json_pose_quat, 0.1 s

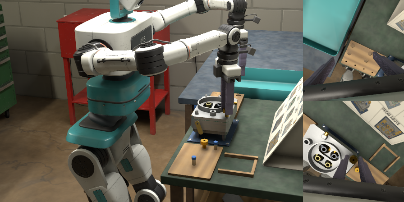R 498 -122 129, 0 0 -100, 53 -85 0, 32. L 443 260 148, 0 0 -100, 59 -81 0, 128. Base. Camera 826 -1628 794, -34 86 -38, 93 36 -4
{"right": {"position": [0.498, -0.122, 0.129], "rotation": [0.001, -0.961, -0.276, -0.001], "gripper": 0.032}, "left": {"position": [0.443, 0.260, 0.148], "rotation": [0.000, 0.951, 0.308, -0.001], "gripper": 0.128}, "base": [0.000, 0.000, 0.000]}

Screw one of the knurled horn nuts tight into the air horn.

{"right": {"position": [0.498, -0.121, 0.129], "gripper": 0.000}}
